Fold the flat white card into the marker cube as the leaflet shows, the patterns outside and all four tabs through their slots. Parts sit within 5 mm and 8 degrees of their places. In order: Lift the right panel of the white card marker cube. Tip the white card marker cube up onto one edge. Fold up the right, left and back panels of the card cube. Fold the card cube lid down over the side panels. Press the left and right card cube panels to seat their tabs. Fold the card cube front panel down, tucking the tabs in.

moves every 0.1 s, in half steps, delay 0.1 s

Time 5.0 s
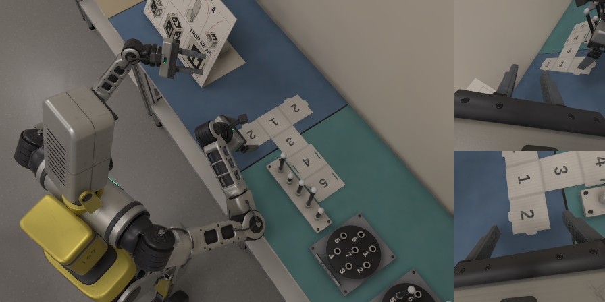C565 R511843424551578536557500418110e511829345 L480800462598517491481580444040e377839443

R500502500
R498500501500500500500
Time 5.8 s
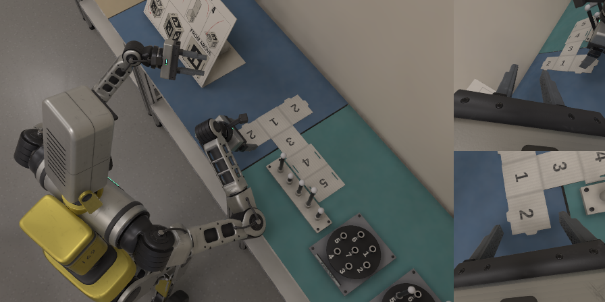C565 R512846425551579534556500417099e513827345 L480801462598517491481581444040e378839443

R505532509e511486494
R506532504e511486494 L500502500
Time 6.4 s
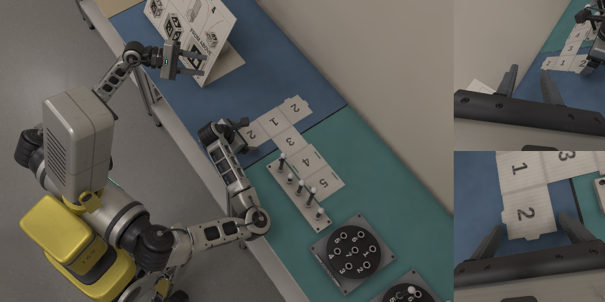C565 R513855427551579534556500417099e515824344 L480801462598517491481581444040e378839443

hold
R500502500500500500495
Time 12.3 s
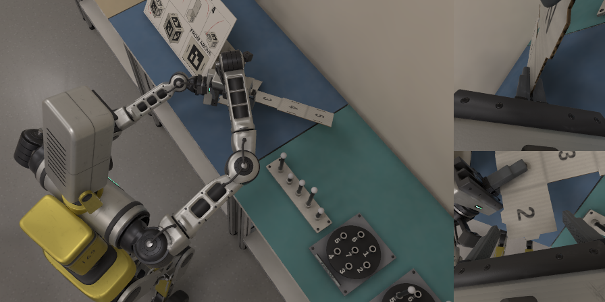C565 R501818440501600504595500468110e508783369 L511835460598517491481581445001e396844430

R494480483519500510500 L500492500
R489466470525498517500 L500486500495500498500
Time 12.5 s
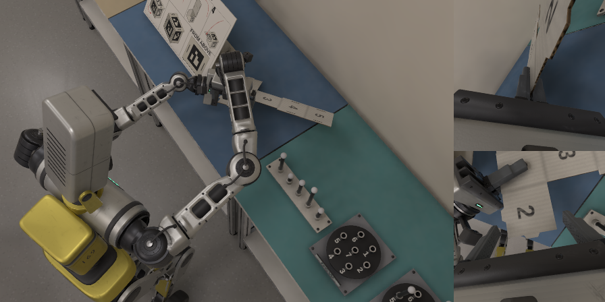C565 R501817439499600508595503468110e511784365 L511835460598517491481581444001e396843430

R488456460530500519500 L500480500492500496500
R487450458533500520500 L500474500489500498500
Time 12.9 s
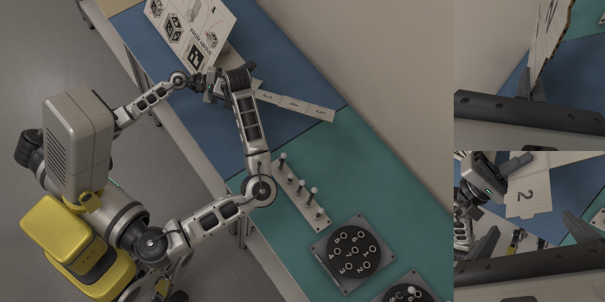C565 R498807431486594531593523471110e521787349 L511830460598515490482577439001e397842431

R493440462531502521500 L502454499483500493500
R499436466531504521500 L502446499478500493500
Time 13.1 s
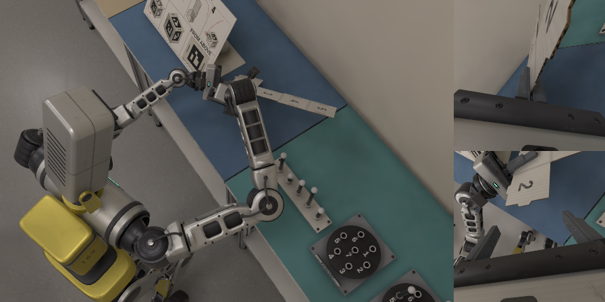C565 R497801426479588542591533474110e524789341 L511826460599512489484574435001e397842432

R507430476531504521500 L503438501475498490500
R514426486533504520500 L505430502473498488500e520488497
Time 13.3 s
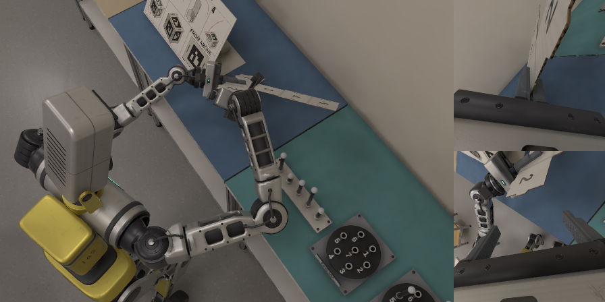C565 R498794423474581552587543477110e525790335 L511820460599508488486569429001e399840432

R522424503531506521500 L507424502469500490500e525484498
R530426519529510522500 L506418500466500489500e525480500
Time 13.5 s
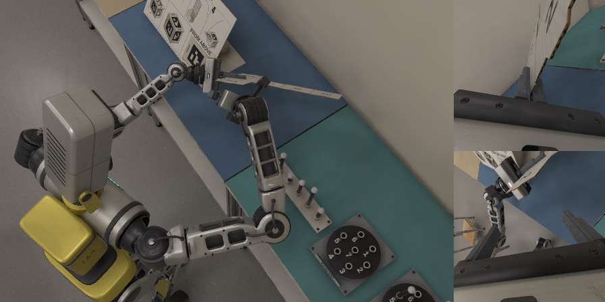C565 R499786422469572562584552481110e526790332 L512812460599503489489561422001e401839432

R539430537528512520500 L507414502466500487500e524478502
R546438552528512520500 L509412501466500487500e528476501
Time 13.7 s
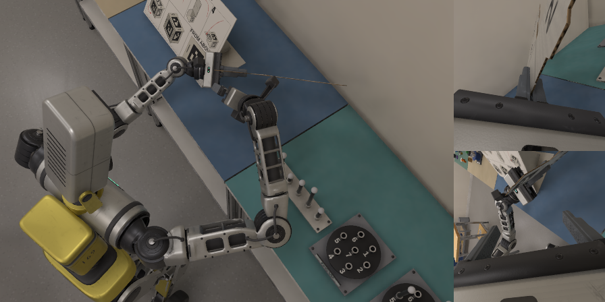C565 R503778425467563570578560484110e526790332 L512804460599497489492551414001e404836432

R549450566528514520500 L511414502466498487500
R549464574529514522500 L511418502466498489500
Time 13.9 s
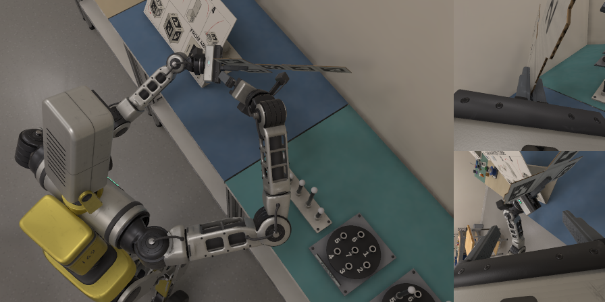C565 R508771431466553578573567487110e525791336 L514794460599491489494540409001e407834432

R548480574531516521500 L511426502469500490500
R543496574530516519500 L511434500473500490500
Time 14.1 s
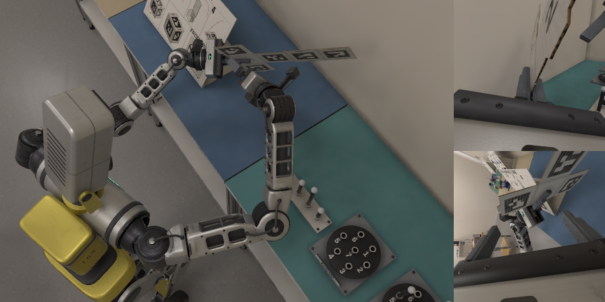C565 R513768439466542584567574491110e525793339 L515785461599486491496529404001e410831432

R530506568528514520500 L509442501476500492500
R519512561529514522500 L507450502480500492500
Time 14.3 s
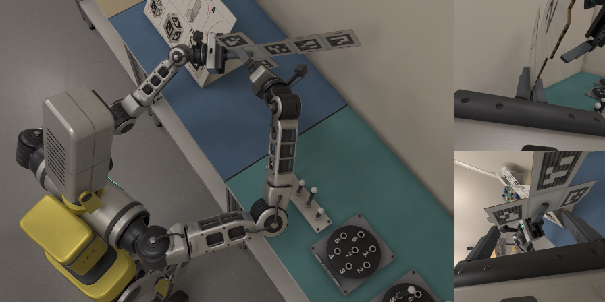C565 R518768446468530590561579495110e523797342 L516779461598482493496520402001e412828432

R510514545528512518500 L507464502485498495500
R500514530522510514500 L506476500490498495500
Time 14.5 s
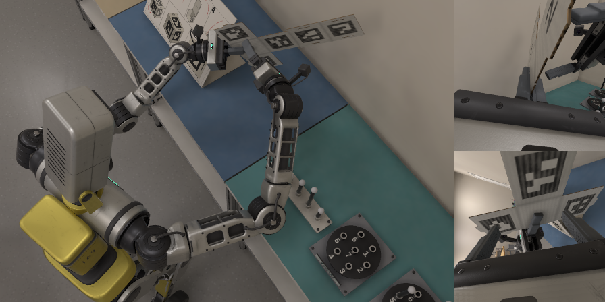C565 R519769452471518594555584501110e522802343 L517774461598479494497513401001e413826432

R497508516514506510500 L502486499
L500494500497500499500
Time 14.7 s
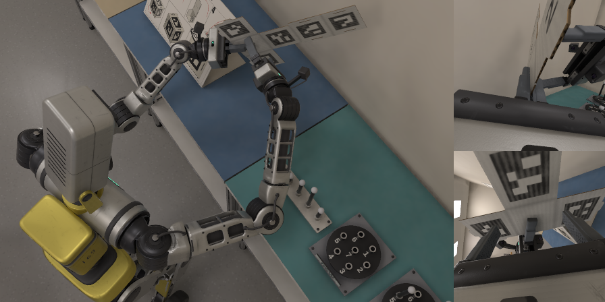C565 R519771455473510596551586505110e522805343 L517772461597477496498510400001e414826432

R499500503
hold
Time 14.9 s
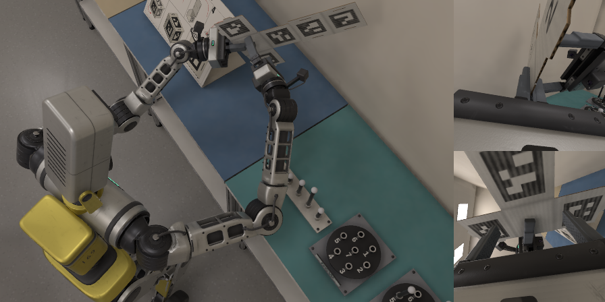C565 R519771455473508596550586506110e522805344 L517771461597477496498509400001e414826432

hold
R500500506
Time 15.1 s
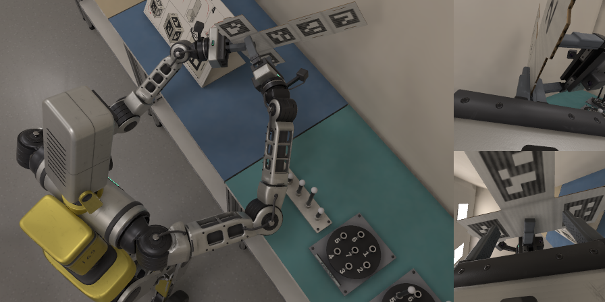C565 R519771456473508596550586506110e522805344 L517771461597477496498509400001e414826432

R500500513
R500502519502500499500 L500502500
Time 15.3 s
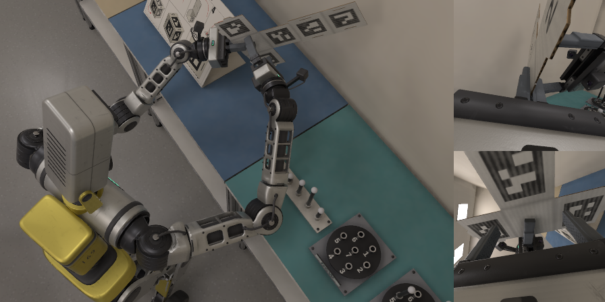C565 R519771456473508596550586506110e521805345 L517771461597477496498509400001e414826432

R501502521 L499502498503502501500
R499502522504502499500 L496502495506502500500
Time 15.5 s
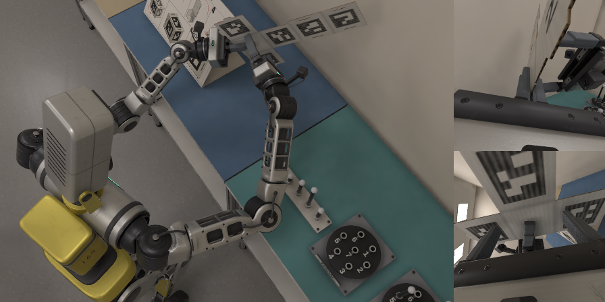C565 R519771458473508596550586507110e521805347 L517771461597477496498509400001e414826432

R498502520506502500500 L495504493508502499500
R498504518508502499500 L495506487508504499500
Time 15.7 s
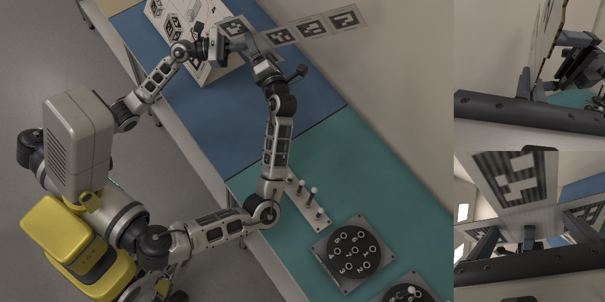C565 R519771460474507596551586508110e520806348 L517772461597477495498512401001e413826432

R495504517510502499500 L497506480510506499500
R493502517513504500500 L496506476513508500500e500508494
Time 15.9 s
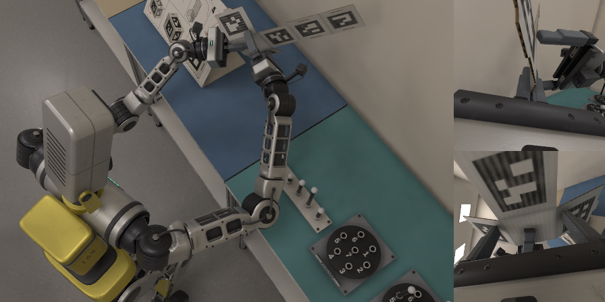C565 R519771462474504597551585510110e519807349 L516772461597477494497515401002e413827432

R492502513515504499500 L493508475515508499500
R491500510518506498500 L491512474519508500500
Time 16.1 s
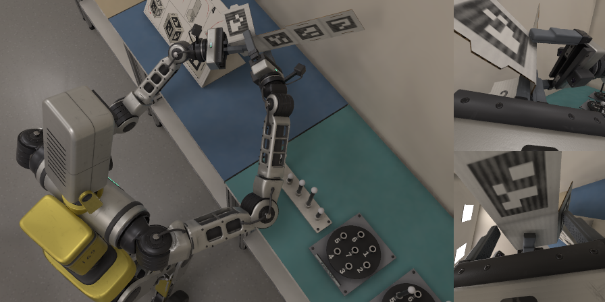C565 R518772463476499597551585514110e519809349 L515773459597477491496519402002e413828431

R489500504523506498497 L489514474521508499500
R487500498525504498500 L486516471525510500500
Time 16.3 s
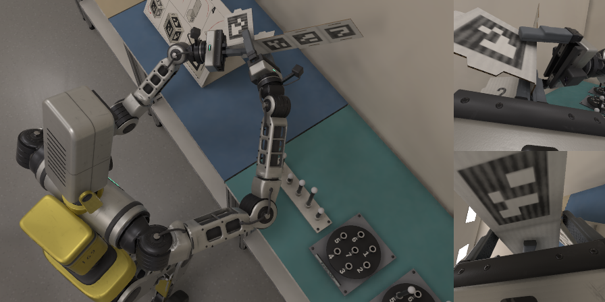C565 R517772464478492597552583518109e518813349 L514774456597478488494526404002e412829432

R485500493527502497497 L484518467529512498500
R482502485523496494500 L482520466533512497500
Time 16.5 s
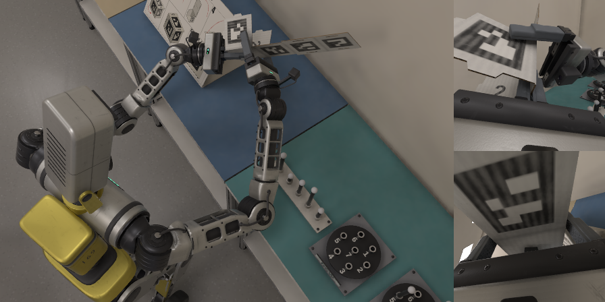C565 R516772463479484596554581525104e516818349 L513776453596479482491535407001e410830432

R477506478519490489497 L479522465535512496500
R474506469516484484500 L479522465535510498500
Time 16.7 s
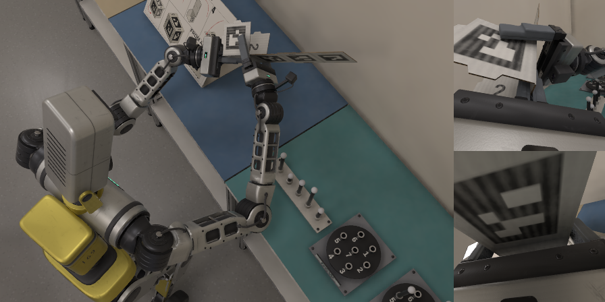C565 R514772461477476594555577533101e514823349 L511778450595480476487546412001e408832432

R471510466512482481497 L478522463537512497500
R470512462512480479500 L480522462537512497500
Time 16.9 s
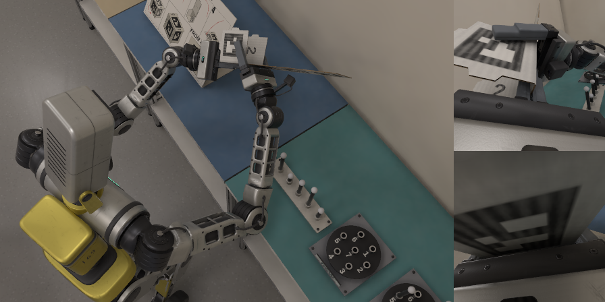C565 R511773458470473591558571540098e512826348 L508781446594483470485558420001e406833433

R470516458511482477500 L479524465535512498500
R471520453510482475500 L478524463535512498500
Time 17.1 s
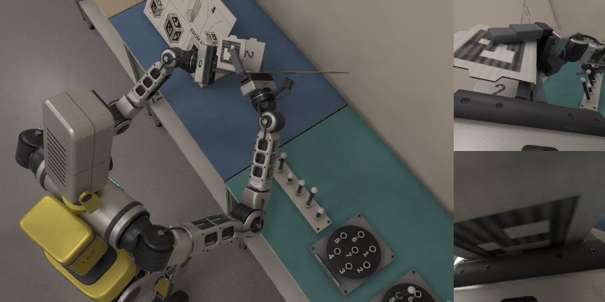C565 R508774454461472588560565547098e511829347 L506783442592486464483568429001e405834434

R468524452507482472500 L478524463537512497500
R468526452505482471500 L479524465537512497500
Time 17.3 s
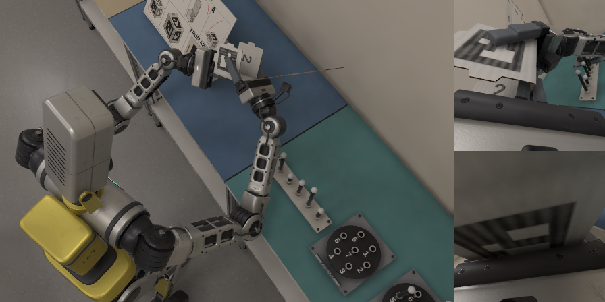C565 R505777449454473584563557553098e511831344 L504785438591490459481577439002e403835435

R469528454501484468500 L479526465537512497500e490504501
R469532456499484466500 L479524465535512498500
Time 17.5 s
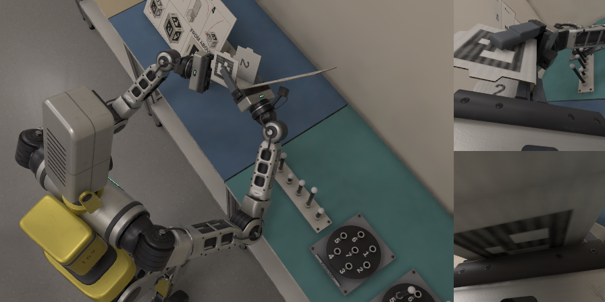C565 R501779444446477581565549558098e511832342 L501788435589495455480585451002e401836435

R470532458497486463500 L480522467535512498500
R472534463493488462500 L480522469534512499500
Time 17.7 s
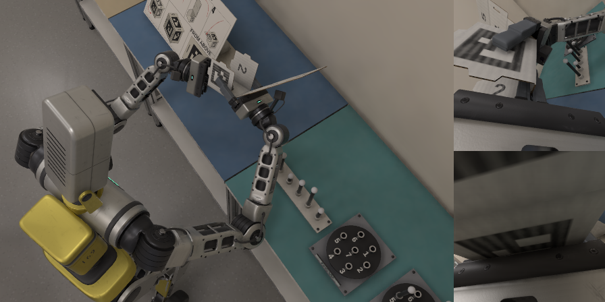C565 R498783439440484578568541561098e513831338 L499791431587500451479590463002e400836435

R473532467491488463500 L484520472532510499500
R477530470487490464500 L484518474527508499500
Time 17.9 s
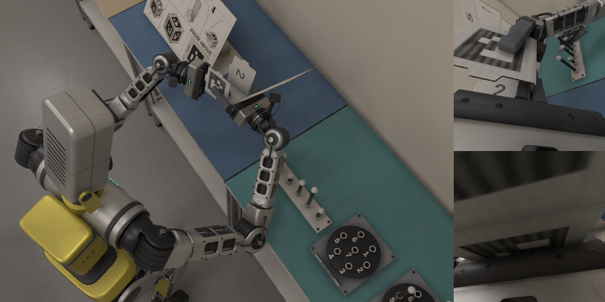C565 R495786435435494576571533563099e515829336 L497793428585506448478594475001e399836436

R478530474485492465500 L486516477525508498500
R481526477484494466500 L488516479521508499500
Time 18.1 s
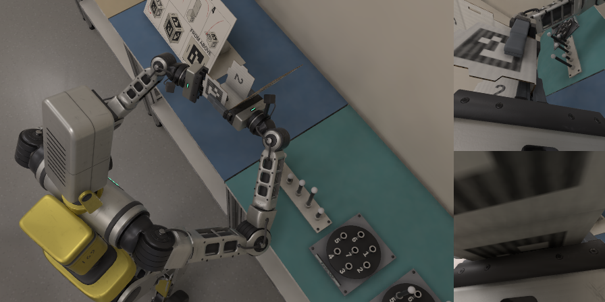C565 R493789432433506574572526564099e517827334 L496795425584510446479597485001e397836437

R483524483482494468500 L491514482519506500500
R489518487484496474500 L493510486515504501500
